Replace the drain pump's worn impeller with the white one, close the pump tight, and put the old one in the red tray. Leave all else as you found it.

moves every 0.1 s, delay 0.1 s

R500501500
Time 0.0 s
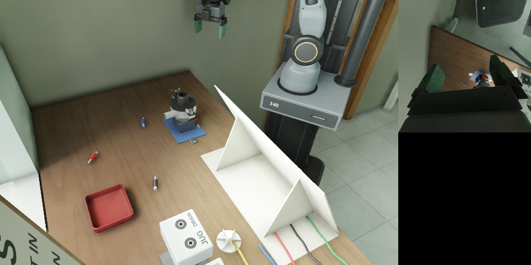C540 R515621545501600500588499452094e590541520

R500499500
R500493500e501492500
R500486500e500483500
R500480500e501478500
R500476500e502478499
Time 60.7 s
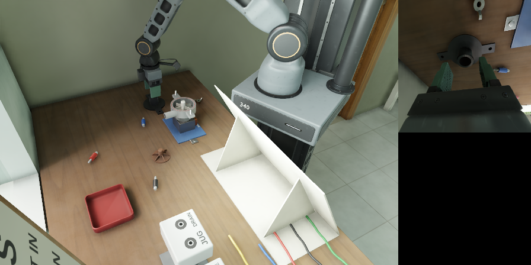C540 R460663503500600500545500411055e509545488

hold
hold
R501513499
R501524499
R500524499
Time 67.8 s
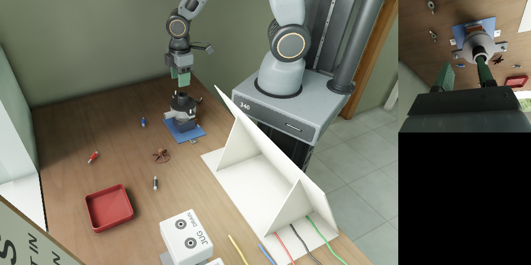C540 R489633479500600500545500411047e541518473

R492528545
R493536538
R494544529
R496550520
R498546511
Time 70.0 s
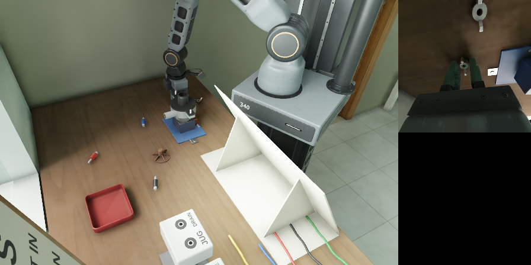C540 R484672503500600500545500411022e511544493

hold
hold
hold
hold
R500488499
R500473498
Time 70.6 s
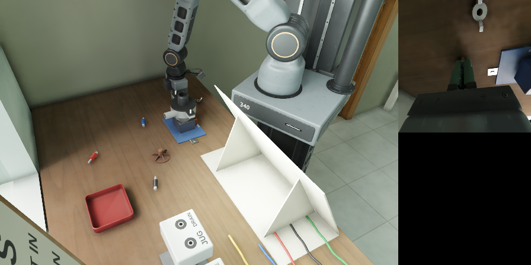C540 R484672503500600500545500411004e511544493

R501460496
R500453492
R500452486
R501455479
R501462469
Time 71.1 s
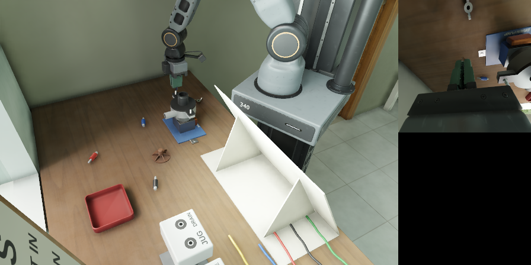C540 R484650500500600500545500411004e525529485

R501470461
R501483463
R501493470
R500499483
R500501494
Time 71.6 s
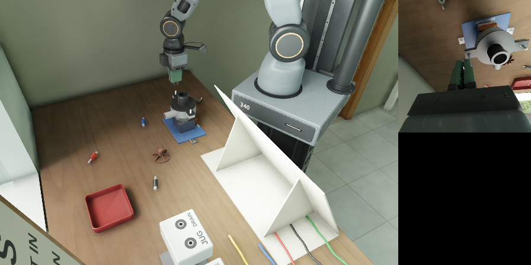C540 R484636482500600501545501411004e536520475

hold
R500502500500499500500
hold
R500501500500500500500
R500502501
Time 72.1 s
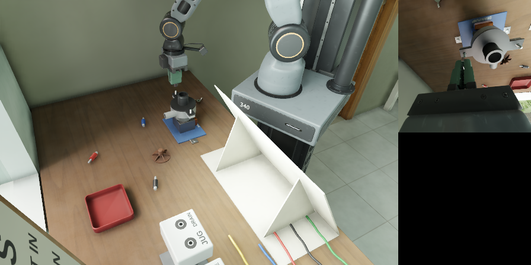C540 R484636481500600500545500411004e536520474

R500504501
R500505500
R500506500
R500506500
R499506500
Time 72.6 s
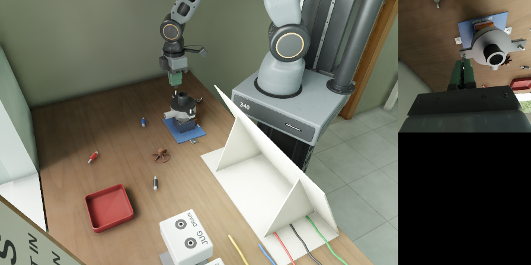C540 R485638481500600500545500411004e535521474

R500506500
R500506500
R500506500
R500505500
R500505500
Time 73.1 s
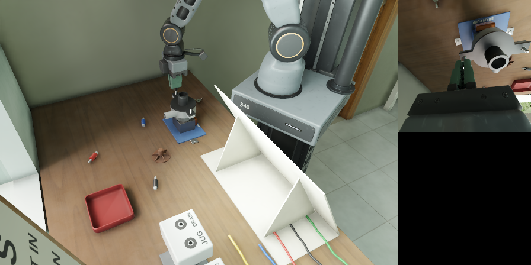C540 R484641481500600500545500411004e532522475

R500506500
R500506500
R500506500
R500506500
R500505500
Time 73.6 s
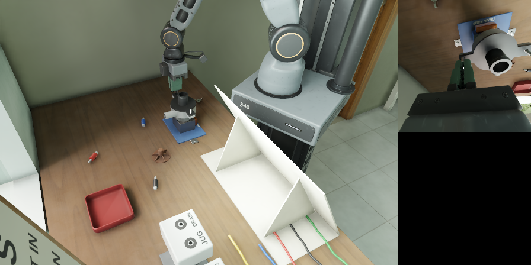C540 R484644481500600500545500411004e530523475

R500504500
hold
hold
R500501500
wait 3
R500501500500500500536
hold
hold
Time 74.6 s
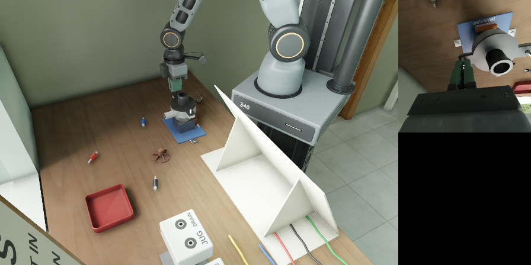C540 R484644481500600500545500411004e530524475

hold
hold
hold
hold
hold
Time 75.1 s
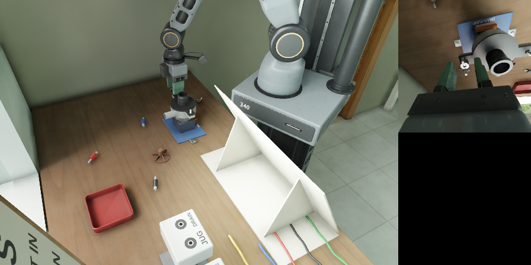C540 R484644481500600500545500411040e530524475

R499502501
R499504503
R495505501
R485503495
R479502493
R482502497
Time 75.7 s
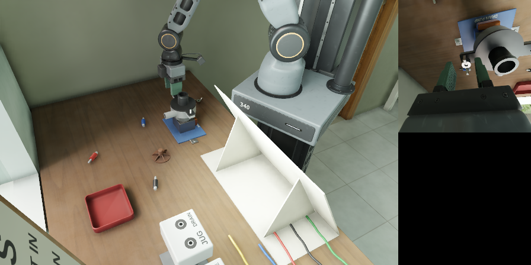C540 R481645480500600500545500411040e527525475

R487501505
R489501514
R491501518
R498501517
R510501516
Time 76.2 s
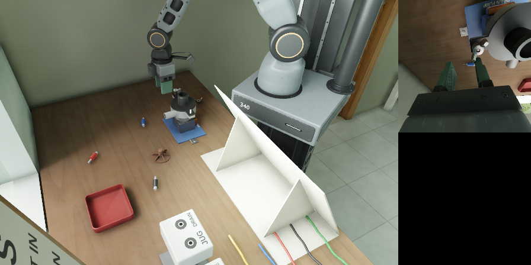C540 R474645484500600500545500411040e523528477

R530501519
R539501519
R530501509
R516501496
R511501486
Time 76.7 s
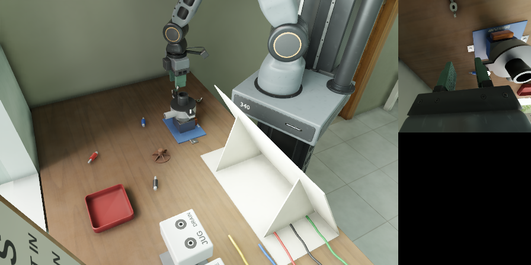C540 R486645493500600500545500411040e530524481

R508501482
R503501483
R490501484
R470501480
R461501481
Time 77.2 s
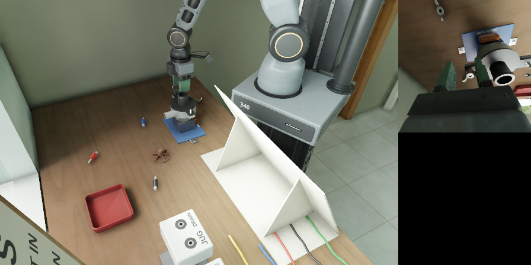C540 R488645484500600500545500411040e531523477

R470502491
R484501504
R489501514
R491501519
R498501517
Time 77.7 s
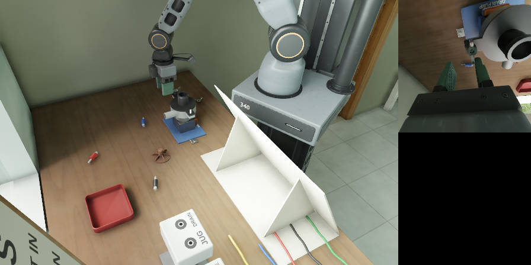C540 R475645482500600500545500411040e524528476

R510501516
R530501519
R539501519
R530501509
R516502496
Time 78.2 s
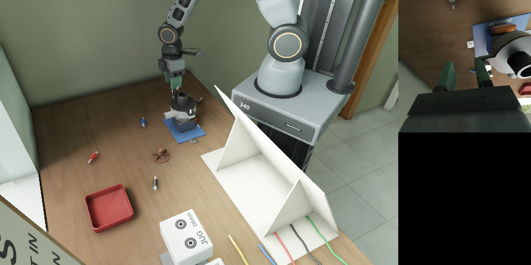C540 R484645492500600500545500411040e528525481

R511502486
R508501482
R503501483
R490501484
R470501481
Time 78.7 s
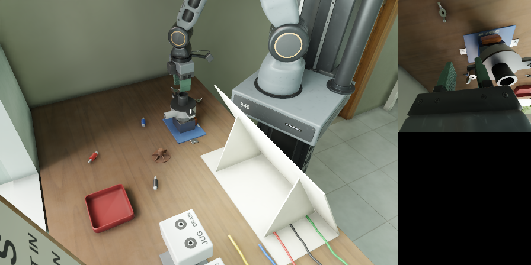C540 R490646486500600500545500411040e531523478

R461501481
R471502490
R486501500
R495500503
hold
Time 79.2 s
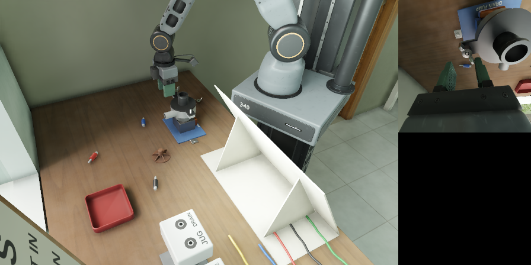C540 R476646480501600500545500411040e524527475

hold
R496501509
R492502518
R495502519
R504501515
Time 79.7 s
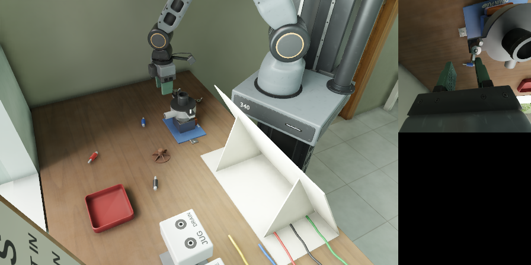C540 R474646484500600500545500411040e523528477

R524501517
R540501520
R534501513
R519501500
R511502488
